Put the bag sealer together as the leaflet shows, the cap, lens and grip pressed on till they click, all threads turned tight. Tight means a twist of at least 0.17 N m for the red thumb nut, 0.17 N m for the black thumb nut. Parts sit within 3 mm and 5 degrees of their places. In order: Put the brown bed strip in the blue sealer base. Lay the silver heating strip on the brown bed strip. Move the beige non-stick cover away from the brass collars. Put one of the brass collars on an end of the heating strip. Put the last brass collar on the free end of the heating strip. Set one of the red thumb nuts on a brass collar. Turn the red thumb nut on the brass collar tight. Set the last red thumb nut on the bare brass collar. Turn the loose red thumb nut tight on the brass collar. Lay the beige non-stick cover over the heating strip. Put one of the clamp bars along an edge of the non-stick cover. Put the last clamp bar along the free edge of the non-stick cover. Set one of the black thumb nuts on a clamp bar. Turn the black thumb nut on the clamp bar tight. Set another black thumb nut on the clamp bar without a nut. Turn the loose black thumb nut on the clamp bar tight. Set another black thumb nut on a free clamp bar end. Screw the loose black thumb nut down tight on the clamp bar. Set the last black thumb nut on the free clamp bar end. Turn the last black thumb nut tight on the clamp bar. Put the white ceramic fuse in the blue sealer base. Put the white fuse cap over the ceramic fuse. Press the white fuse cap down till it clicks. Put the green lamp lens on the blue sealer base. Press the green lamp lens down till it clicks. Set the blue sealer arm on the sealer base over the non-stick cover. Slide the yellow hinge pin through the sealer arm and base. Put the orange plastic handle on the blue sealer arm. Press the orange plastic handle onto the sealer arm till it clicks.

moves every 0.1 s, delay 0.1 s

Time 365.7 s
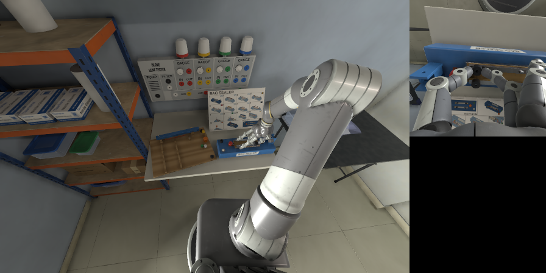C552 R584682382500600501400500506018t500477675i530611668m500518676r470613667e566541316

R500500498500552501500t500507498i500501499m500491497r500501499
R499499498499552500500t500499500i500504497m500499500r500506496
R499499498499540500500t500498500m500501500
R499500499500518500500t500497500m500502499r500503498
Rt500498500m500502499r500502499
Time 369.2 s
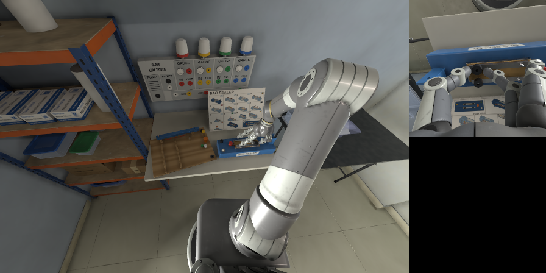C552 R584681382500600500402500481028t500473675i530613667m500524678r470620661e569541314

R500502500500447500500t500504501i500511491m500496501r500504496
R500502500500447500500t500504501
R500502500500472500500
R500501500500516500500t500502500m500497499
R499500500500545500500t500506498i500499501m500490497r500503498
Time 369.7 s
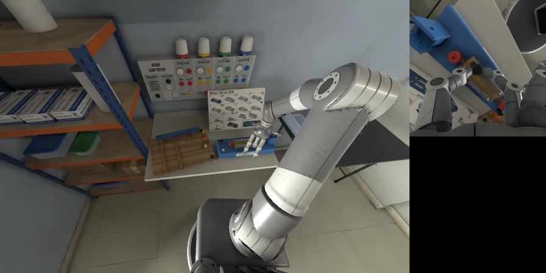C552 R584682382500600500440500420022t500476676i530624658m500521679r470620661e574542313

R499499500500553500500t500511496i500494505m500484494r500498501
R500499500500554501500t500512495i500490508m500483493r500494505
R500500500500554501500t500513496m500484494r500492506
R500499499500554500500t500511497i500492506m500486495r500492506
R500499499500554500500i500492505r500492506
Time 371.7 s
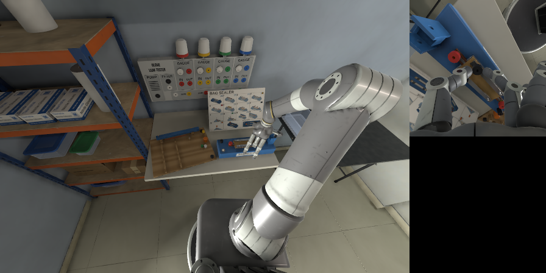C552 R584682382500600501440500420021t500476676i530624657m500521678r470619662e575543313

R499500500500554500500t500512496i500494505m500483493r500499501
R500500499500554500500t500513495i500493506m500481492r500496503
R500500499499554501500t500514495i500492506m500481492r500494504e480498507
R500500499499554501500i500492506r500494504
R499500499500553500500i500492506m500481493r500492505
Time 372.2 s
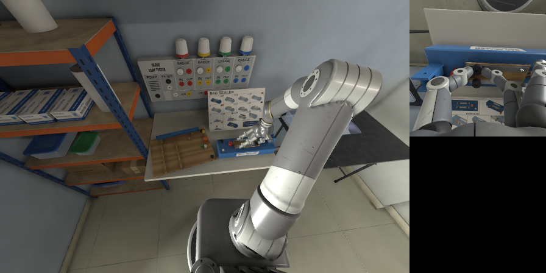C552 R584682382499600500401499510017t500478675i530615665m500518677r470613667e565541316

R499499498500553500500t500507498i500499501m500490497r500498502
R499500498500554501500t500499500i500505497m500499500r500503498
R499500499499529500500t500498500m500501500r500505497
R498499499499484500500t500497500m500502500
R499499499500455500500t500497500m500503500r500505497
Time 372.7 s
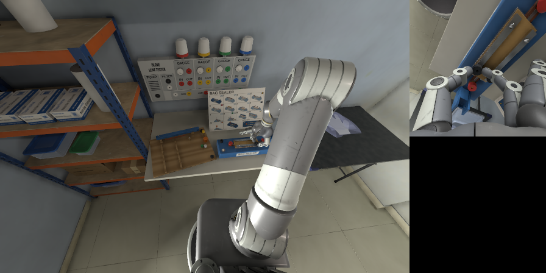C552 R584681382500600500433500574021t500476676i530616665m500520678r470611668e560541318

R501498499500446500500i500502498m500503500r500502498
R500498500500446500500i500503497m500503500r500502498
R500499500500447500500t500499500i500505496m500503500r500506495
R500500500500447500500t500499500m500503500r500508494
R500501500501446500500t500499500i500505496r500508494
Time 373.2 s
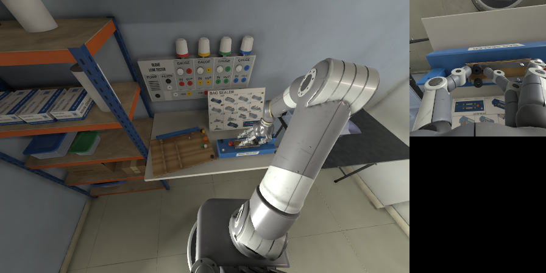C552 R584681382500600500402500481027t500473676i530616665m500524678r470617663e570541314

R500502500501446500500t500505500i500508493m500496500r500506495
R500502500500447500500t500505500
R500501500500472500500
R500501500500515500500t500501500m500499500
R499500500500544500500t500504498i500499501m500493497r500498502
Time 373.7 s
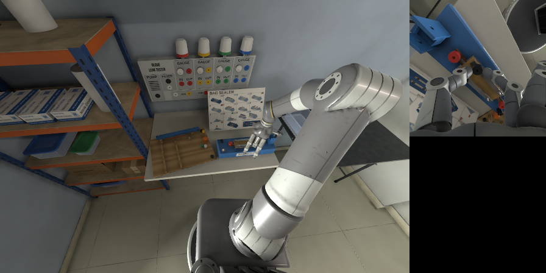C552 R584681382500600501440500420021t500476676i530624658m500521678r470624657e575542313

R499500500500552500500t500509497i500495505m500486495r500494505
R500500499500552500500t500513495i500491507m500481492r500490508
R500500499500552501500i500492507m500483493e481497507
R500500499499552501500t500514495i500492506m500482493r500492506
R500500499499552500500i500492505r500492505
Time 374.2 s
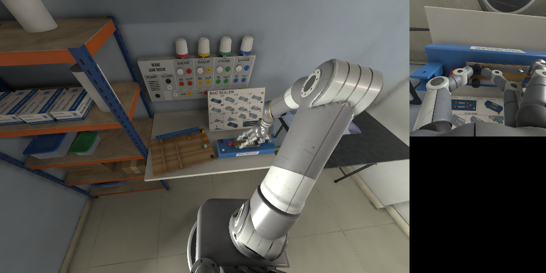C552 R584682382500600501400500506017t500477675i530615665m500518676r470615665e565541316

R500500498500552500500t500507498i500498501m500491497r500498502
R499500498500552500500t500499500i500505497m500499500r500504497
R499500498500540501500t500498500m500501500
R499500499500518501500t500497500m500502500r500503498
R499500499t500497500m500503500r500505496
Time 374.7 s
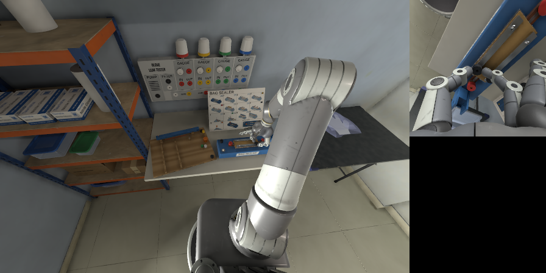C552 R584682382500600501440499580021t500476675i530616665m500520677r470612668e559541318

Rr500505496
Rr500505496
R500500500500488499500t500499500i500504497m500502500r500505496
R501499500500466499500t500499500i500506495m500503500
R502499500500452500500t500499500i500507494r500505496
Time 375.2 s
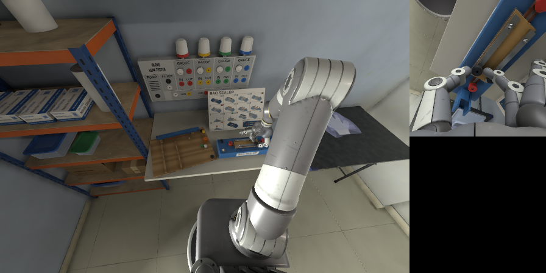C552 R584682382500600501429500570027t500473676i530618663m500523677r470615665e561541317

R501498500500449500500m500502501r500505496
R500498500500449500500i500503497r500505496
R500499500500448500500r500505496
R500500500500448500500r500505496
R500501500500449499500i500501499r500505495
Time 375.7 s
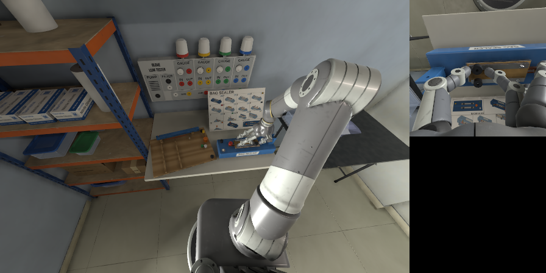C552 R584681382500600500402500478030t500472676i530624658m500526678r470620661e571541314

R500502500500449499500t500504500m500495500
R500502500500448500500r500503497
R500502500500473501500t500504500m500495500
R500501500500517500500t500501500m500498499
R499500500500546500500t500505499i500497503m500491497r500502498
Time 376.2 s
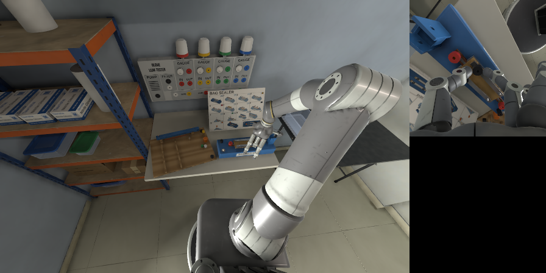C552 R584682382499600500440500420022t500476676i530624657m500521678r470621661e575543313

R499499501500554500500t500510497i500493506m500483494r500499501e481496506
R501500500500554500500t500514495m500479492r500495504
R501500500500553500500i500492506r500493505
R500499499500553500500t500514495i500492506m500480492r500492506
R500499499500554500500t500513495i500492506r500492505
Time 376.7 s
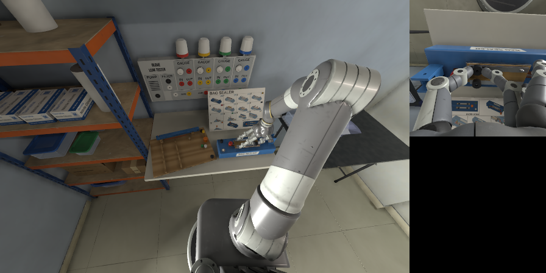C552 R584682382500600500400500510018t500478675i530616664m500519677r470614666e566541316

R500500499500554501500t500507498i500498501m500490497r500498501
R500500499500553501500t500499500i500505496m500499500r500504497
R500499499500528500500t500498500m500501500
R499499499500484499500t500497500m500502500
R499499499500455500500t500496500m500503499
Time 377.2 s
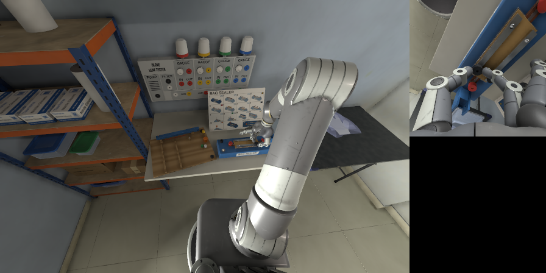C552 R584682382500600501433499574021t500476676i530616664m500521678r470614666e561541317

R501498500500447500500
R501498501500446500500t500498500i500503498m500503500r500504497e513500495
R500499500500446500500i500505496m500503501r500507495
R499500500500446499500t500499500i500505496r500508494
R500501500500447499500i500504496r500505495
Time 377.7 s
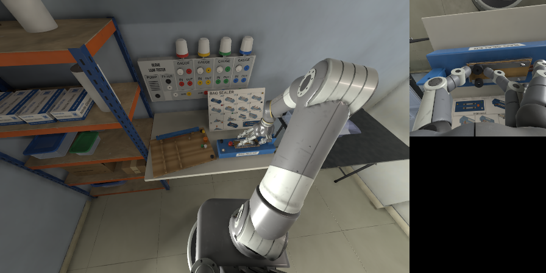C552 R584681382500600500402500481028t500473676i530620661m500524678r470620661e570541314

R500502500500447500500t500504500i500504497m500495500r500504496
R500502500500447500500
R500501500500472500500
R500500500500516500500t500501500
R500500500500545500500t500504499i500497502m500492497r500497503
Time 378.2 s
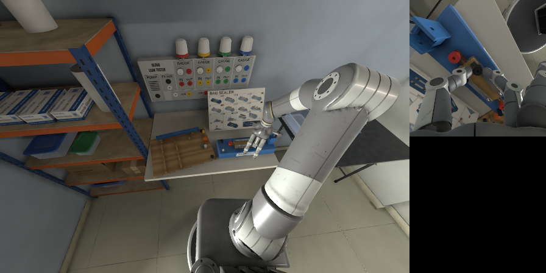C552 R584682382500600500440500420022t500476676i530625657m500521678r470624657e574543313

R499500500500554500500t500509497i500494505m500484494r500493506
R500500500500554500500t500513495i500493506m500479491r500493506
R500500500500553501500i500492506r500492506
R500500500500554501500t500513495i500492506m500480492r500492506
R501499500500554500500i500492506r500492506
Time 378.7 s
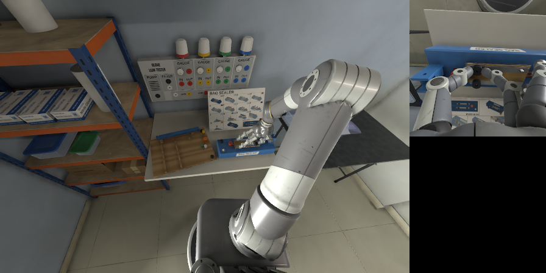C552 R584682382499600500401499510017t500478675i530616664m500518677r470616664e566541316

R500499500500553500500t500507498i500499501m500490496r500499501
R500500500500553500500t500499500i500504497m500499500r500505496
R500499500500528500500t500498500m500501500
R500499499500484500500t500497500i500504497m500502500r500504497
R500499499500455500500t500497500m500503500e511500495
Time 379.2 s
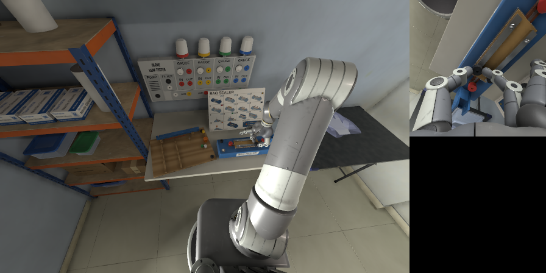C552 R584682382500600501433500574021t500476675i530616664m500520678r470616664e561541317

R501498500500447500500
R500498500500446500500t500499500
R500499500500446500500i500502498m500502500r500502499
R500500500500446499500t500499500i500504496m500503500r500504496
R500501500500447500500i500506495r500505496
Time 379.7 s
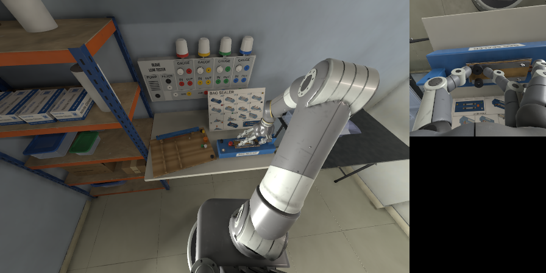C552 R584681382500600500402500481026t500473675i530618662m500523678r470619662e570541314

R500502500500447500500t500504500i500506495m500496500r500505495
R500502500501447500500t500504500
R500501500500472500500r500501499
R500500500500516500500t500500501
R499500500500545500500t500504499i500497503m500492497r500502498
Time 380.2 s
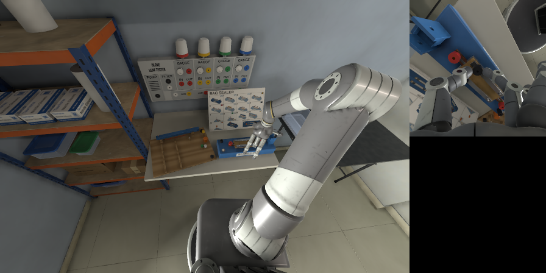C552 R584682382500600500440500420021t500476675i530624657m500521678r470621660e575543313

R499500500500554500500t500510497i500493506m500484494r500498502
R500500500500554500500t500514495m500479492r500493505
R500500500500554500500i500492506m500481492r500492506
R500500500500554500500t500514495i500492506m500480492r500492506
R501500500500553501500t500513495i500492506r500492505e481499507
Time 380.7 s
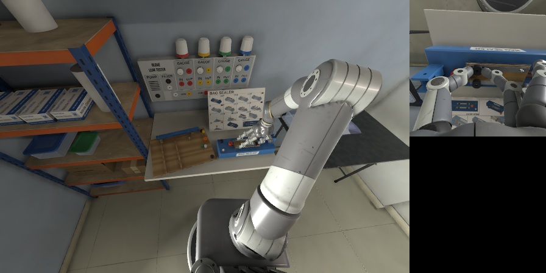C552 R584682382500600500401500511017t500478675i530616664m500518677r470614666e566541316

R500500500500553501500t500507498i500498501m500490497r500498501
R500500500500553500500t500499500i500505496m500499500r500504497
R500499499500528500500t500498500m500501500
R500499499500484500500t500497500m500502500
R500499499500455500500t500496500m500503500
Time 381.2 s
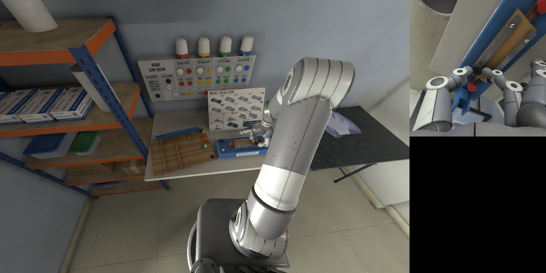C552 R584681382500600501433499574021t500476675i530616664m500520678r470614666e561541318

R501498500500447500500t500497500
R500498501500446499500
R500499500500446499500i500502498m500502500r500503498
R500500500500447500500i500505496m500502500r500506495
R500501500500447500500t500499500i500506496m500503500r500507494
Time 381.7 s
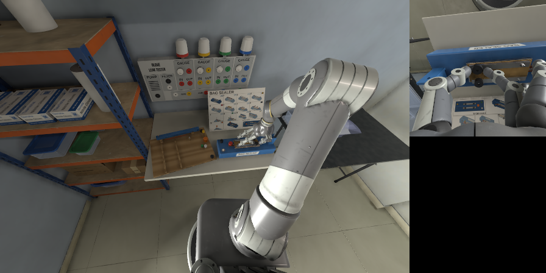C552 R584681382500600500402500481027t500473676i530618662m500523678r470616664e570541314

R500502500500447500500t500504500i500506495m500496500r500507494
R499502500500447500500
R500501500
R500501500500515500500t500501500i500501500
R500500500500544500500t500505498i500497503m500491497r500497503
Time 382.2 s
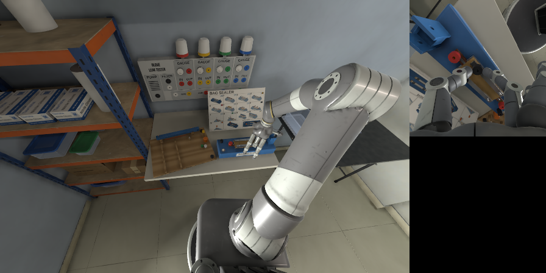C552 R584682382500600500440500420021t500476676i530624657m500521678r470624657e575543313

R500500501500552500500t500510497i500493506m500483494r500493506
R500500500500552500500t500514495i500493506m500479491r500493506
R500499500500552500500i500492506r500492506
R500500500500552500500i500492506m500480492r500492506
R500500500500552500500i500492506r500492506e482498507
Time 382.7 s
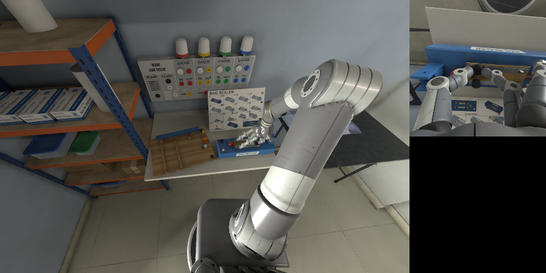C552 R584682382500600500400500507017t500478675i530616664m500518677r470616665e566541316

R500500499500551501500t500506498i500499501m500490497r500499501
R500500499500551501500t500499500i500505496m500499500r500505497
R500500499500540500500t500498500m500501500
R500500500500518500500t500497500i500504497m500502499
R500500500500504500500t500496500m500503499
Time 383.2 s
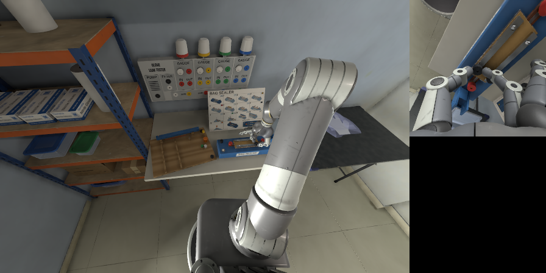C552 R584682382500600501440499580021t500476675i530616664m500520678r470616665e559541318

hold
Rt500499500
R499499500500487500500t500499500i500503498m500503500r500505496
R499499499500466500500i500505496m500503501
R501499499500452500500t500499501i500505496r500505496
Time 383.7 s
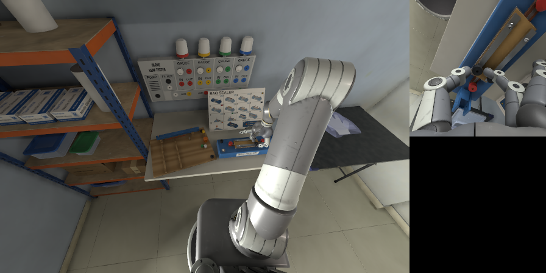C552 R584682382500600500429499571027t500473675i530620661m500524677r470618663e562541317

R501498500500448500500i500503497r500505495
R500498500500448500500i500503497r500504496
R499499500500449500500t500499500i500503497r500504496
R500500500500449500500i500505496r500503497
R500501500501449500500e512502496
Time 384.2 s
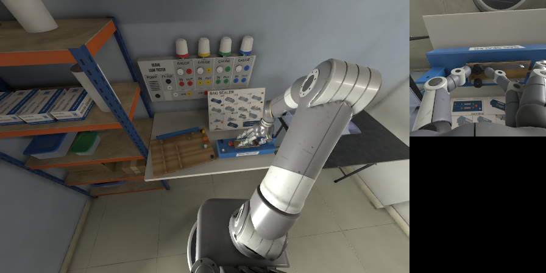C552 R584681382500600500402500478030t500472676i530621660m500526678r470620661e571542314

R500502500501449500500t500505500i500503497m500495500r500505495
R500502500500448499500
R501502500500473500500t500505500m500495500
R500501500500517500500t500502499i500499501m500497499r500505495
R499500500500545500500t500507498i500495504m500490497r500503497
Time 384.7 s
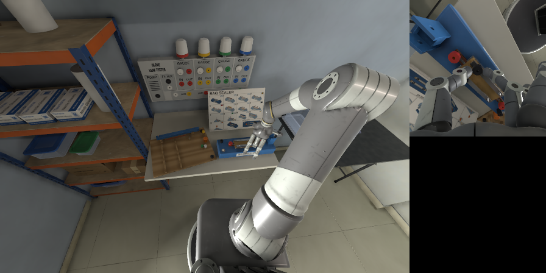C552 R584682382500600500440500420021t500476676i530625657m500521678r470619662e574543313

R499499500500553500500t500512496i500493506m500482493r500499500
R500499500500554500500t500515495i500493506m500479492r500496503
R500500500500554500500t500514495i500492506m500481492r500495504
R500500499500554500500t500513495i500492506m500482493r500496503
R500499499500554501500t500511496i500492506m500484494
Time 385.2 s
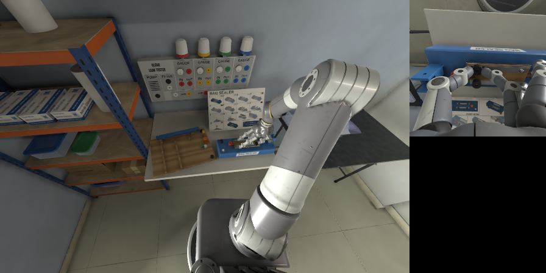C552 R584682382500600500401500510017t500478675i530615664m500518677r470611668e565541316

R500500499500553501500t500505498i500499501m500492497
R500500499500553500500t500500501i500505497m500499500r500501499
R499499499500528500500t500498500m500501500
R499500499500484500500t500497500m500502500r500502499
R500500499500455500500t500497499m500503499r500501500
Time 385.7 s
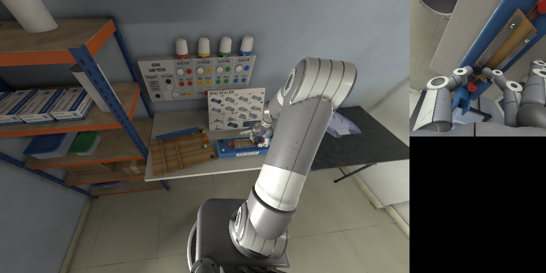C552 R584682382500600501433499574021t500476676i530616664m500520678r470610669e561541318

R501499500500447500500t500497500m500504500
R500498500500446500500
R500499500500446499500t500498500i500502498r500505497e512501495
R500500500500447499500i500505496m500502500r500510492
R500501500500447500500i500506495r500511491
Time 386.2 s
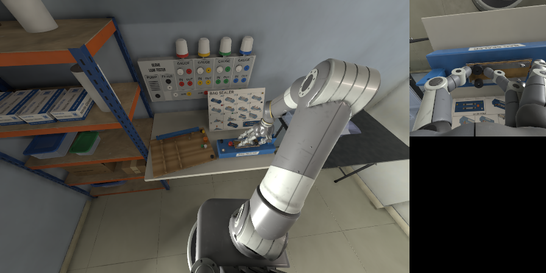C552 R584681382500600500402500481028t500473676i530617663m500524678r470612668e569541314

R500501500500447500500t500505500i500506495m500496500r500511491
R500502500500447500500t500505500m500496500
R500502500500471500500i500502498
R500501501500516500500t500501500
R499500500500545500500t500505498i500498501m500493497r500498502
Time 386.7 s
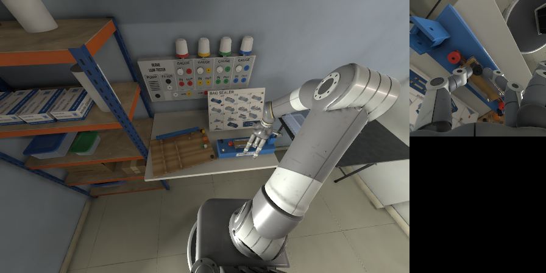C552 R584682382500600500440500420022t500476676i530624658m500521678r470625657e575543313

R499499500500554500500t500509497i500495504m500486495r500494505
R500499499500554500500t500513495i500493506m500481492r500491508
R500500499500554500500i500494505r500492507
R500500499500554501500t500514495i500495504m500482493r500492506
R500499499500553501500i500495503r500492506
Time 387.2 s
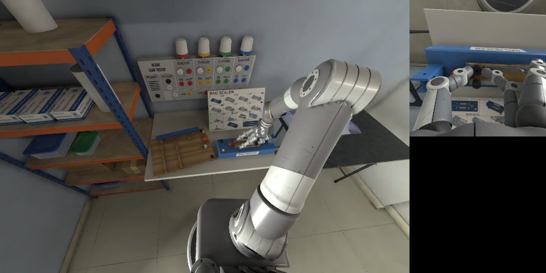C552 R584682382500600501401500510017t500478675i530613667m500518676r470616664e566541316

R500499499500553500500t500507498i500499501m500491497r500499501
R499500499499553500500t500499500i500504497m500499500r500507495e479500508
R499499499t500498500m500501500
R499499499500484500500t500497500m500502500
R500499499500455500500t500497500m500502500
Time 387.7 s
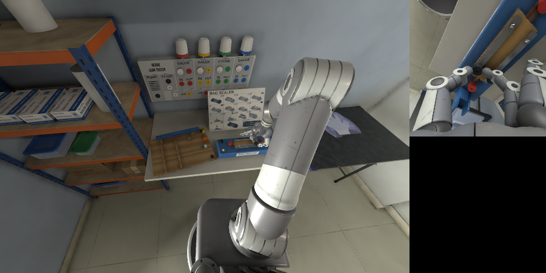C552 R584682382500600500433500574021t500476676i530610669m500520677r470615665e561541318

R501498500500447500500
R500498501500446500500
R500499500500446500500i500505496m500501500r500502498
R500500499501446500500t500499500i500506495m500503500r500505496
R500501500501447500500t500499500i500505496
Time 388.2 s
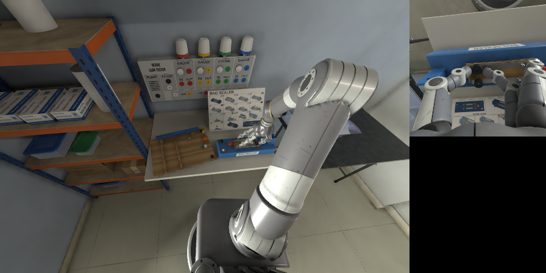C552 R584681382500600500402500481025t500473676i530611668m500522677r470616665e570541314

R500502500500447500500t500504500i500513489m500497501r500509492
R500502500500447500500m500497501
R500501500500472500500m500496500
R500500500500516500500i500507494m500497499r500503497
R499501500500545500500t500507498i500503498m500490496r500500499
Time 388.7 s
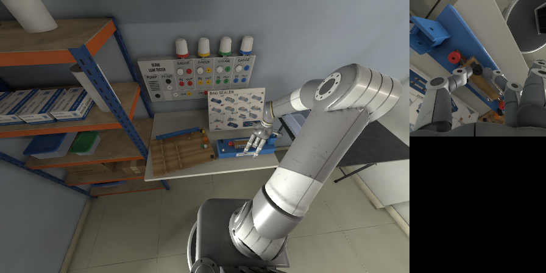C552 R584682382499600500440500420021t500476676i530619662m500521678r470621660e575543313

R499500500500553500500t500512496i500498501m500483493r500497503
R500500500500554500500t500514495i500493506m500481492r500494505e480497507
R500500500500554500500t500514495i500492506m500481493r500494505
R500500499500554500500i500492506r500493505
R500500499500553500500i500492505r500494504
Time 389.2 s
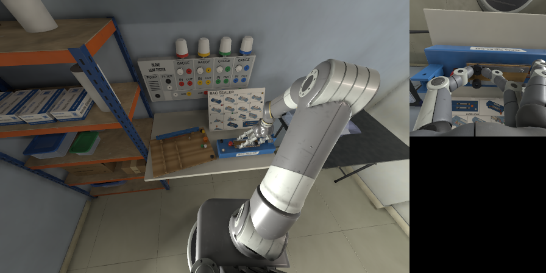C552 R584682382500600501401500510017t500478675i530614666m500518677r470614666e565541316

R500500499499553501500t500507498i500498501m500490497r500499500
R500500499499553501500t500499500i500505497m500499500r500504497
R499500499500529500500t500498500m500501500r500504497
R499499499500484500500t500497500m500502499r500504498
R500499499500455500500t500496500m500503499r500501500
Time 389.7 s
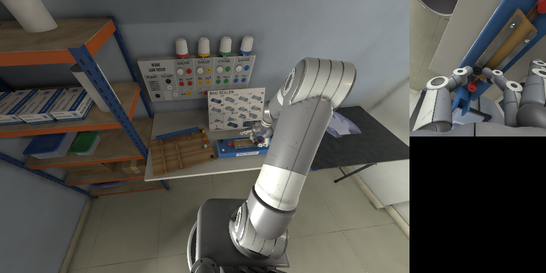C552 R584682382500600500433500574020t500476676i530616665m500520678r470613666e561541318

R501498500500446500500t500497500
R500498500500446500500m500502500r500500501
R500499500501447499500i500504497m500502501r500503497
R500500500501447500500t500499500i500505496m500503501r500508494
R500501500500446500500i500505496r500509493e514503496
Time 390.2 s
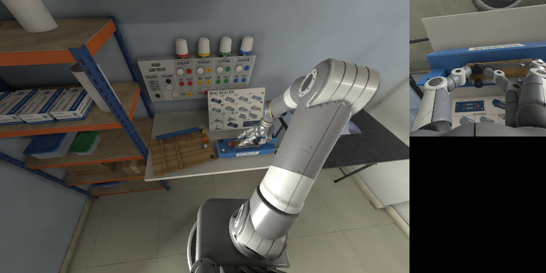C552 R584681382500600501402500481027t500473676i530616664m500523677r470615665e570541314

R500502500500447500500t500505500i500507493m500496501r500508493
R500502500500447500500t500505500m500496500
R501501500500471500500t500505500m500495500
R500501500500515500500t500503499i500504496m500495498r500502498
R499500500500544500500t500507498i500502499m500488496r500500499
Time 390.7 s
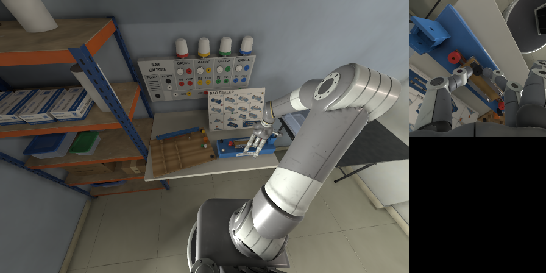C552 R584682382499600500440500420021t500477676i530619662m500521678r470621661e574543313

R499500500500552500500t500512495i500498502m500482492r500497503
R500500500500552500500t500513495i500494504m500481493r500494505
R500500500500552500500t500514495i500492506r500494505
R500500500500552500500i500492506m500481493r500493505
R500500499500552500500i500492505
